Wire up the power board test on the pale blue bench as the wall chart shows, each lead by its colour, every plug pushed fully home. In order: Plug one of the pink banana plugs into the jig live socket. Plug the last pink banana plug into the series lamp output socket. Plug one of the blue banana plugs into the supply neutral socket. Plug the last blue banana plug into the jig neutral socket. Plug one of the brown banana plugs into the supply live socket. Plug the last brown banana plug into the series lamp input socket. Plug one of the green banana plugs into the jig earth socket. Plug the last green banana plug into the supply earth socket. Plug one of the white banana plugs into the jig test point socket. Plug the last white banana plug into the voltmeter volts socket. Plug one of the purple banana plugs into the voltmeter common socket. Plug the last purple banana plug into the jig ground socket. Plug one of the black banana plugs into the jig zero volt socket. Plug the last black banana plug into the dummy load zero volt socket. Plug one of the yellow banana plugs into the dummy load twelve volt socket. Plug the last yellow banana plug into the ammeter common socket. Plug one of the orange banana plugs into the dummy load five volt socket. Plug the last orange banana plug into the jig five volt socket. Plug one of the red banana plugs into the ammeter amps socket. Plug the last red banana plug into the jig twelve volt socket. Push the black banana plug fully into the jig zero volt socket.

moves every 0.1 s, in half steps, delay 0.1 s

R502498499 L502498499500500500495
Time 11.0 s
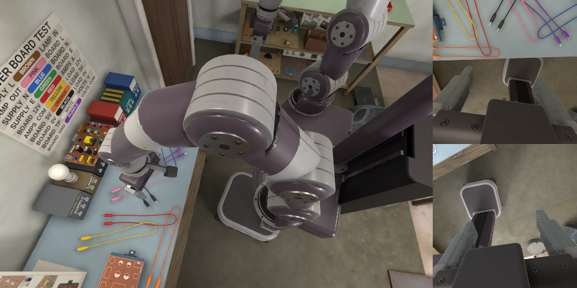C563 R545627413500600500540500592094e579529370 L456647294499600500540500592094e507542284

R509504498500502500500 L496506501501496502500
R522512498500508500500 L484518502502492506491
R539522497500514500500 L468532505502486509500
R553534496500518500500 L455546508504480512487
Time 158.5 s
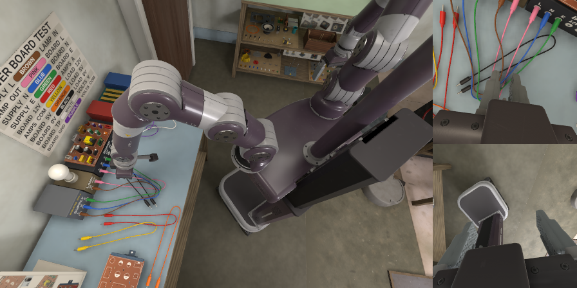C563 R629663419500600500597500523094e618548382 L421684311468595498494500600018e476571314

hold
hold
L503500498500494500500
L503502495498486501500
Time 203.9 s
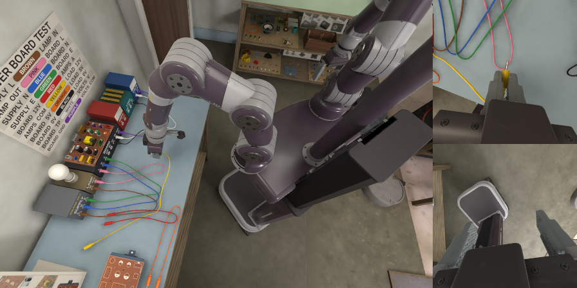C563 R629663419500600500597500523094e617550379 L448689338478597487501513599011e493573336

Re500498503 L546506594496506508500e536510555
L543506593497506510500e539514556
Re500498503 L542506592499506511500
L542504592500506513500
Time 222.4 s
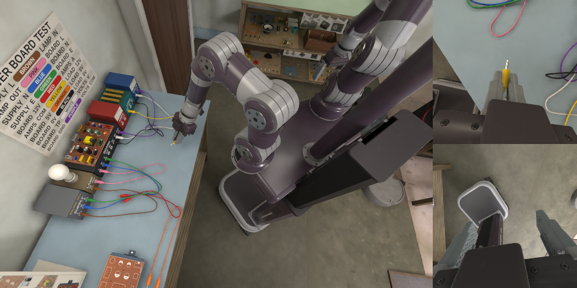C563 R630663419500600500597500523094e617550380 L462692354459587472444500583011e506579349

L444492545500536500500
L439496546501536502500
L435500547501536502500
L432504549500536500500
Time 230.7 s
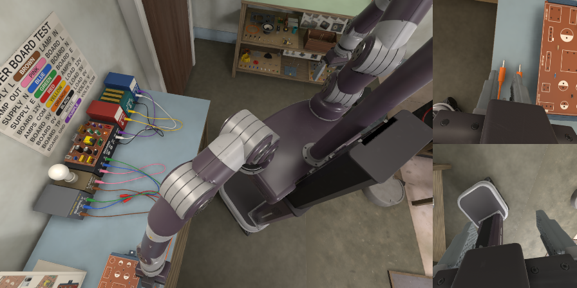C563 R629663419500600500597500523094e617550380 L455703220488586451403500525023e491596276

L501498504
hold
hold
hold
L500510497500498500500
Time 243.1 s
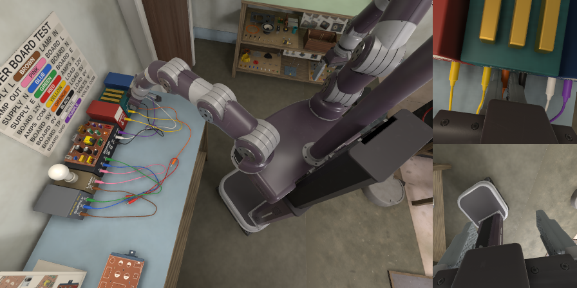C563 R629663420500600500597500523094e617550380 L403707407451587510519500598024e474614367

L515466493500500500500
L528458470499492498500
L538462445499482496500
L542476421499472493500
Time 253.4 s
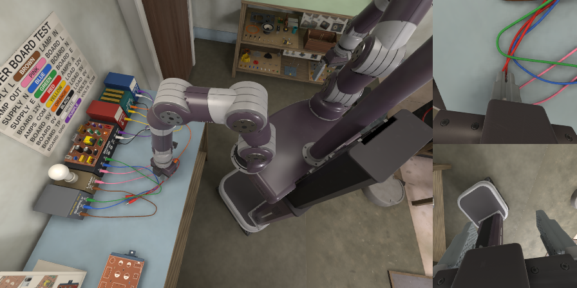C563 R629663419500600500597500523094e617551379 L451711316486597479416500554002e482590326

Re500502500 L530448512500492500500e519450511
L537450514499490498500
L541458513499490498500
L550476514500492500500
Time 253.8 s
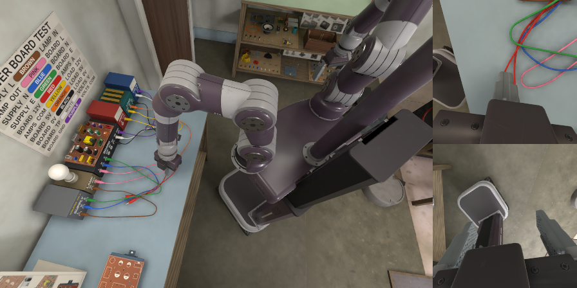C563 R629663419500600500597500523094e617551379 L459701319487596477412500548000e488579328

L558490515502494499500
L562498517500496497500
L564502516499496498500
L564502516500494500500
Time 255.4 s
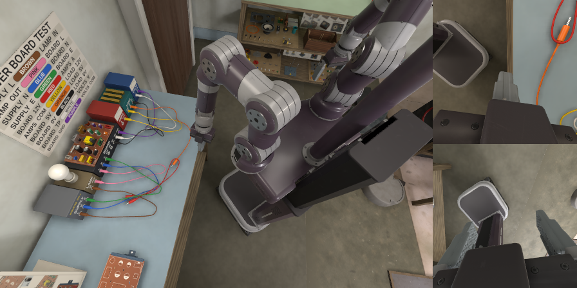C563 R630663419500600500597500523094e617551379 L490705351491596475407501536000e508583351

L497512564501498502500
L497512564503498500500
L497512561502496499500
L497512561
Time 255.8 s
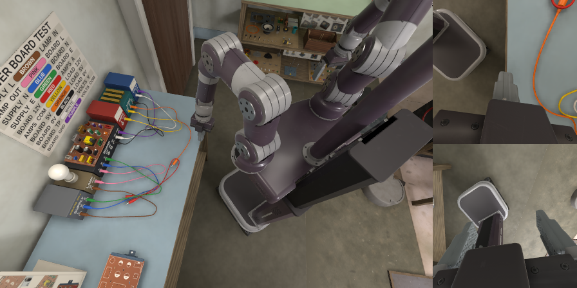C563 R630663419500600500597500523094e617551379 L490708365491596475406500534000e508587360

L496510562
L496510562503498500500
L498510558503496500500
L498510545
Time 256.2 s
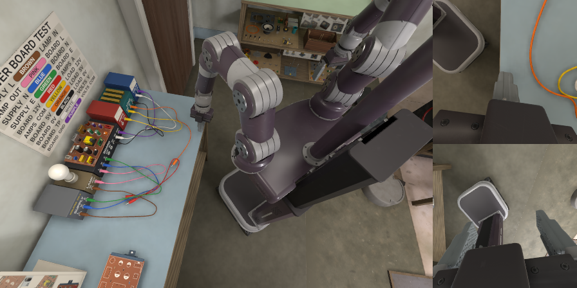C563 R630663420500600500597500523094e617551379 L489710379492597475405500532000e508592367

L498506532
L498502517
hold
L500498500
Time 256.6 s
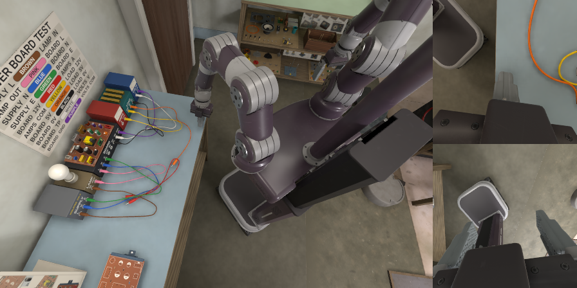C563 R630663420500600500597500523094e617551379 L489711384492597475405500532000e508594370

hold
L502496499
L500482497
L498466494500500500514
L486456476500504500507
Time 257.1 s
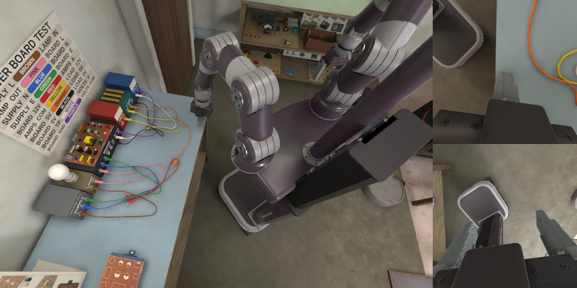C563 R630663420500600500597500523094e617551379 L488707384492597476405500533001e509591368

L470456452500508500508
L455468431499514498500
L447482417499518498510
L444490410498520501500
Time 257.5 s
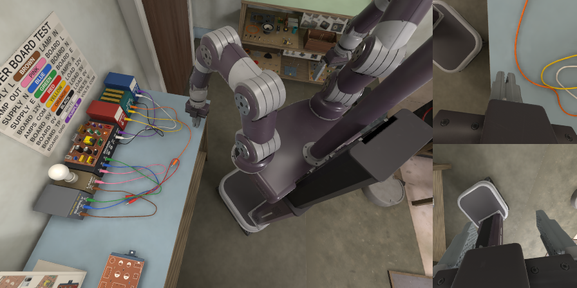C563 R630663419500600500597500523094e617551379 L481701372490597477408500540004e505583358

L445494411498520501512
L449500420498518501500
L457506432498514501500
L467510449498510501500
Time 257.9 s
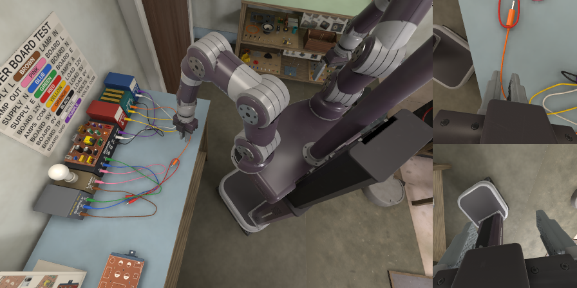C563 R630663419500600500597500523094e617551379 L469700354487597479415500552016e498582347

L481512467498508501500
L492506483
L498502494
hold
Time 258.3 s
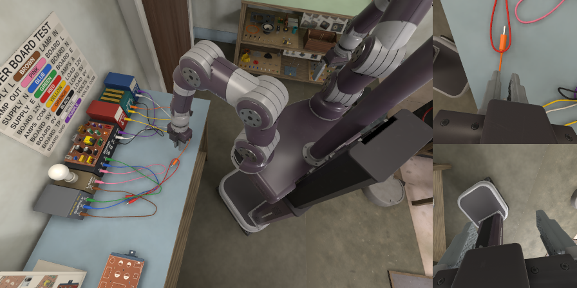C563 R629663419500600500597500523094e617551379 L465702348486597479417500556016e496583345

hold
L507512499500494500500
L512526498500488500500
L512534498500490500500
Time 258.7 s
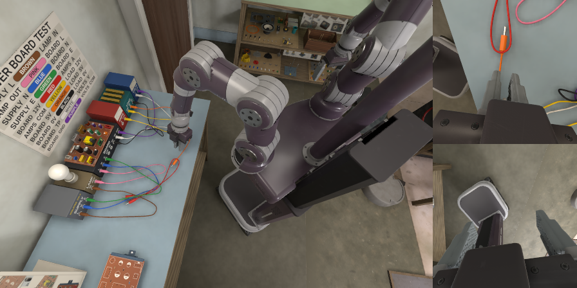C563 R630663419500600500597500523094e617551379 L467705348487597478415500552016e496586346

L507538499500494500500
L504536499
L502530499
L502518499501500502500
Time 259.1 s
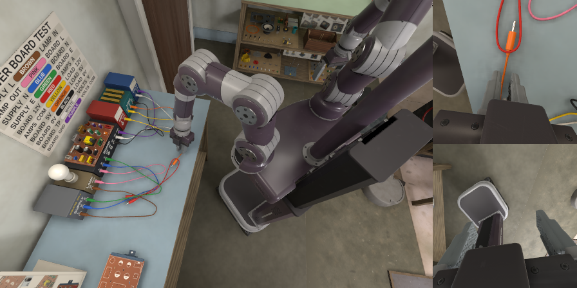C563 R629663419500600500597500523094e617551379 L467713348488597477413501550016e494593348

L502508499
hold
L502500499
L502500499500500500484
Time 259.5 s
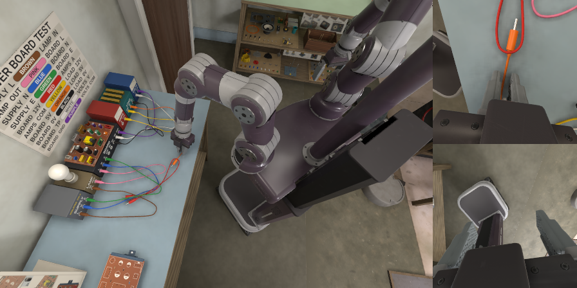C563 R630663419500600500597500523094e617551379 L468715348487597478413500550016e494594348

hold
hold
L500498500
hold
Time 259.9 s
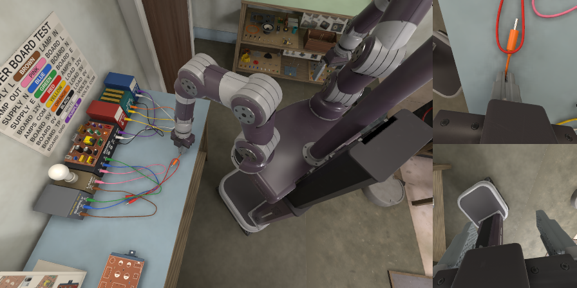C563 R630663419500600500597500523094e617551379 L468715348487597478413500550002e494594348

hold
L510498515500498500500
L519496531
L525494544500498500500
L529492553500496500500
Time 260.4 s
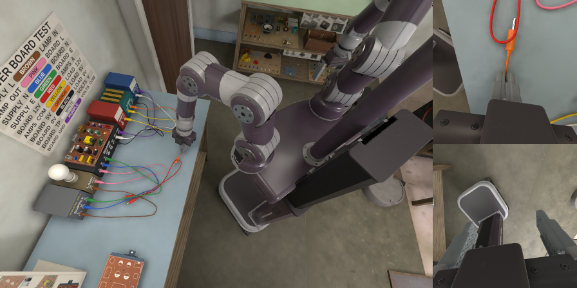C563 R629663419500600500597500523094e617551379 L470714353487597477413500549002e497593352

L532492556
L531492555502496499500
L528494557502496499500
L526496559
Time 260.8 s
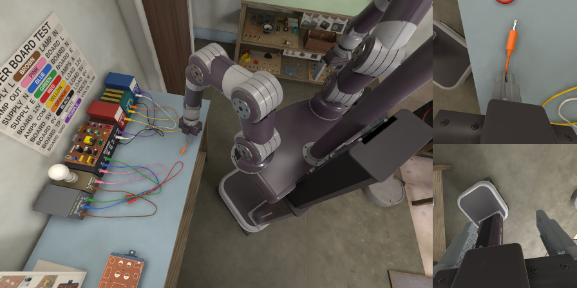C563 R630663419500600500597500523094e617551379 L478713367488596476411500546002e502593360

L523498561502498499500
L516498562
L516500562502498499500
L516500562
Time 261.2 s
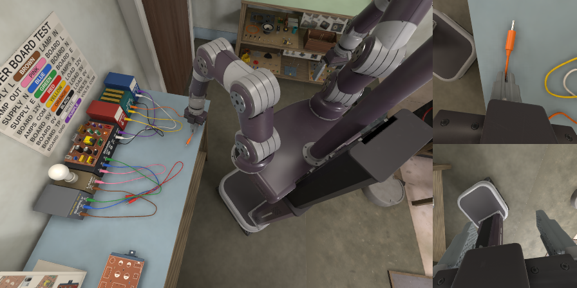C563 R630663420500600500597500523094e617551379 L482713381488596476411500545002e506595367

L516498562500498500500
L516498562
L516498562503498500500
L516500562
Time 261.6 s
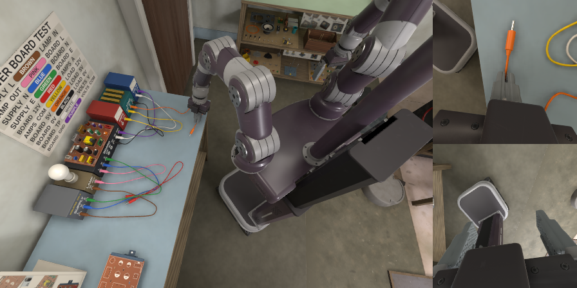C563 R630663420500600500597500523094e617551379 L485713393488596476410500544002e509599374

L516500562502498499500
L514498560
L514498560
L515500557501498502500
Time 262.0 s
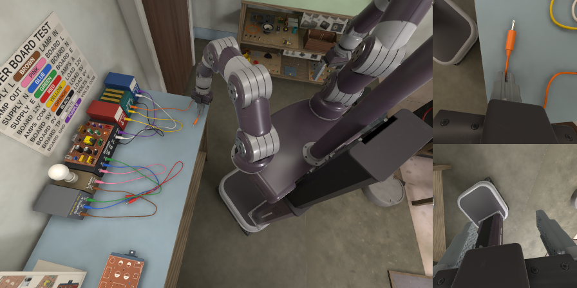C563 R630663420500600500597500523094e617551379 L489713409489596476410501543002e512605380

L513500548
L510498535
L505498516502500499500
hold
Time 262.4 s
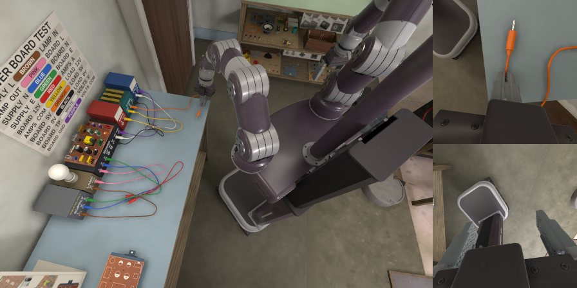C563 R630663420500600500597500523094e617551379 L491713417489596476409500542002e513609384

L499498498
hold
hold
hold
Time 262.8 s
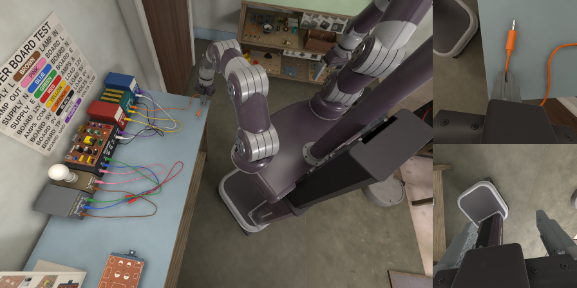C563 R630663420500600500597500523094e617551379 L491713417489597476409500542002e513609384

L499498496
hold
L498498497
hold
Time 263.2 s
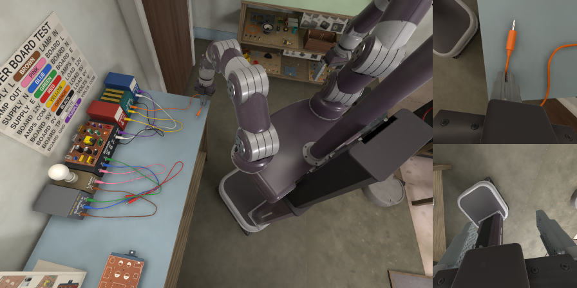C563 R630663420500600500597500523094e617551379 L491713417489597476409500542002e513608384

hold
hold
L500498500500500500517
L500494500
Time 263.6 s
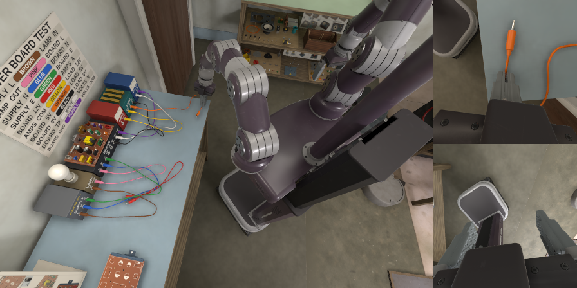C563 R630663420500600500597500523094e617551379 L491713417489596476409500542002e513609384

Re500502500 L502480503e501480504
Re500504500 L503464508500502500500e502468506
L501458504500514500500
L497462500502528499500
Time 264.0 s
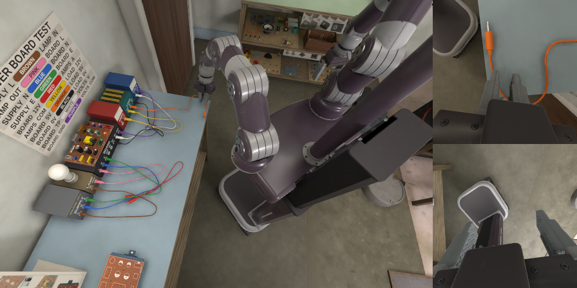C563 R630663420500600500597500523094e617551379 L491706418488597477411500546019e514603384

L495470494502534499500
L493478491500536500500
L491484489500536500500
L490486487500536500500
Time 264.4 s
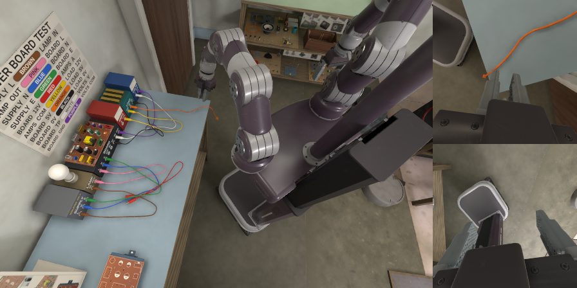C563 R630663420500600500597500523094e617551379 L490701417483597482427500568019e515596381

L492488486500536500500
L492488486500536500500
L491486489500536500500
L493488488499536498500
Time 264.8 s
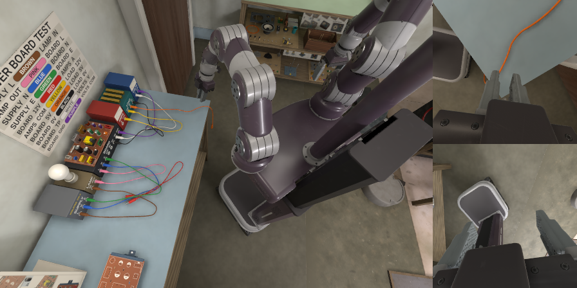C563 R630663420500600500597500523094e617551379 L488699415479597487446500584019e515592378

L492488486499536498500
L490488487502534499500
L491488489502536499500
L493486488500536500500
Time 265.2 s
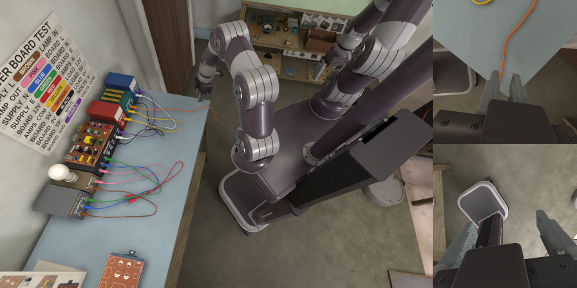C563 R630663420500600500597500523094e617551379 L486697413476597493472500596019e515587374

L493486488500536500500
L493488488499536498500
L493488488499534498500
L493488488500534500500
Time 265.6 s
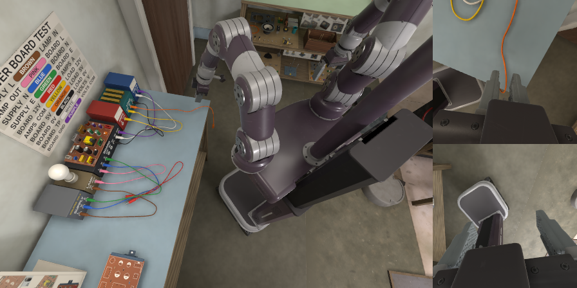C563 R630663420500600500597500523094e617551379 L484694411476597500500500600019e514583370

L493488488500536500500
L493488488500536500500
L493488488499536498500
L494488489499536498500
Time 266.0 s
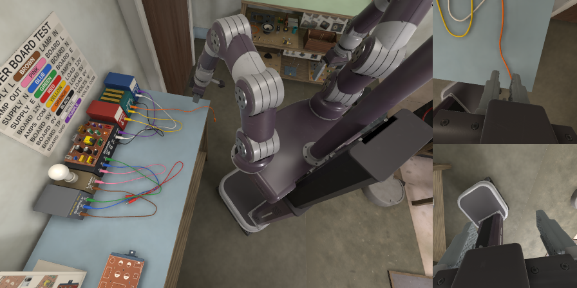C563 R630663420500600500597500523094e617551379 L482691408477597507531500595019e513579367

L494488489502536499500
L496488488502536499500
L494488487499534498500
L493488488499536498500
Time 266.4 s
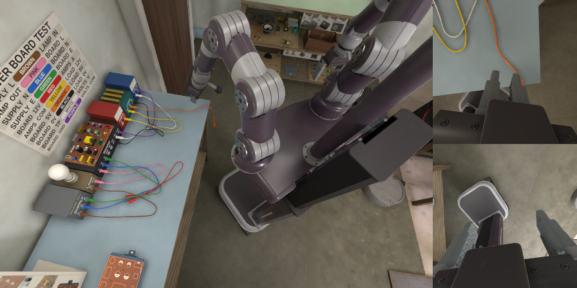C563 R630663420500600500597500523094e617551379 L481689406480597513553500585019e511575364

L493488488500536500500
L496488488500536500500
L496488488499534498500
L495490491500530500500
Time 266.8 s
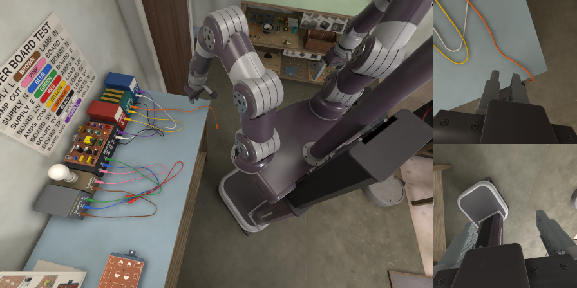C563 R630663420500600500597500523094e617551379 L480686404485597518576500565019e508572361

L497494492500522500500
L501496494500514500500
L501498494
hold
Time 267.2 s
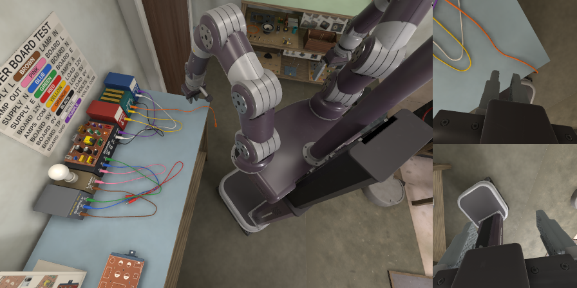C563 R630663420500600500597500523094e617551379 L479686403487597519583500556019e507571360

hold
L500498500
hold
B501499500
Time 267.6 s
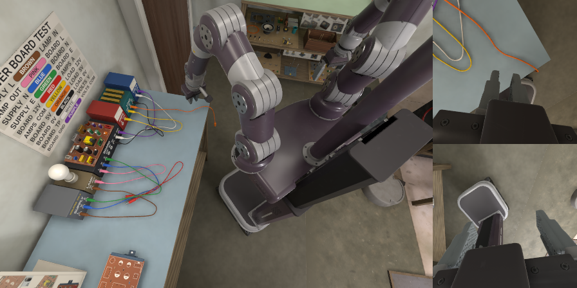C563 R630663420500600500597500523094e617551379 L479686403487597519583500556019e507571360

B509492500
B520481500
B529472500
B533469500
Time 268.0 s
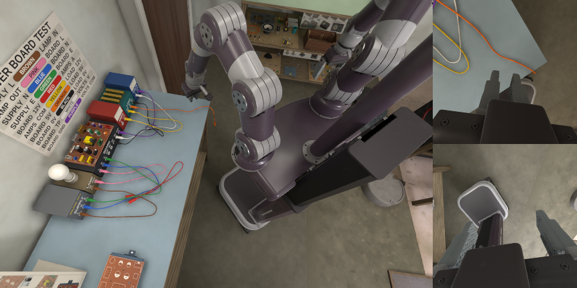C563 R631662426500600501597500523094e619551390 L480685409487597520583499556019e509571371

B530472500
B521480500
B509491500
hold
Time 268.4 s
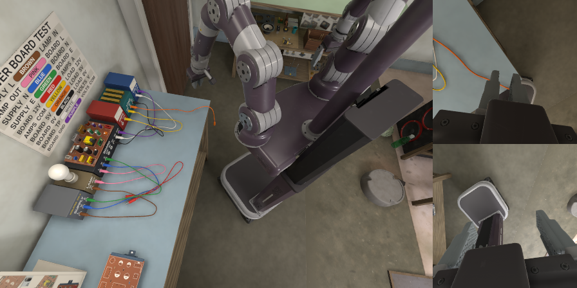C563 R634663445500600499597500523094e621551402 L484686427487597519583501556019e512571383

hold
hold
hold
hold
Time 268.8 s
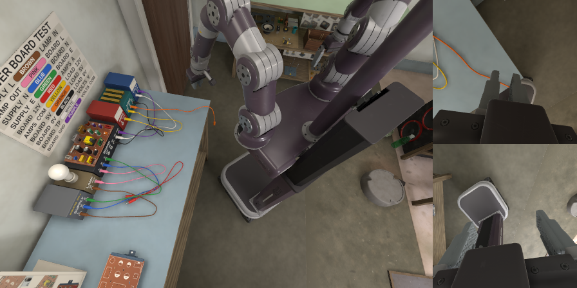C563 R633663442500600500597500523094e621551402 L483685425487597520583500556019e511571383

hold
hold
hold
hold
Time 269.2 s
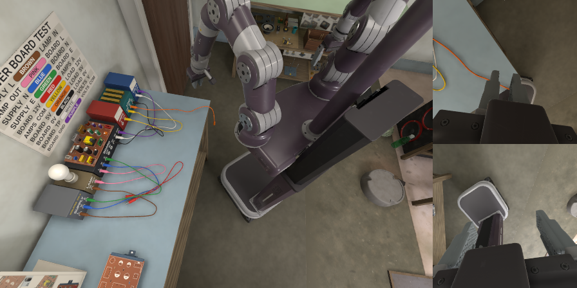C563 R634663442500600500597500523094e621551402 L483686426487597519583500556019e512571383

L500500497500494500500
L500502497501486502500
L501506494502478503500
L500508490502470503500
